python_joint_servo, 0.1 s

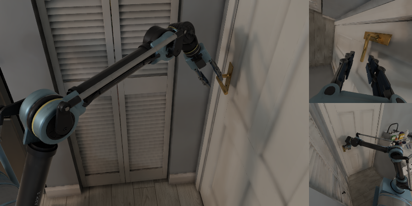R joints -86 28 87 -25 64 137, 423 871 1077, 41 41 -82, 58 58 57, 45. Camera 822 -53 1789, -45 61 -66, 80 61 1
arm.servo_j([-1.495, 0.480, 1.513, -0.442, 1.119, 2.384])
arm.gripper.move(0.045)

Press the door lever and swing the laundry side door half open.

arm.servo_j([-1.468, 0.539, 1.547, -0.430, 1.107, 2.357])
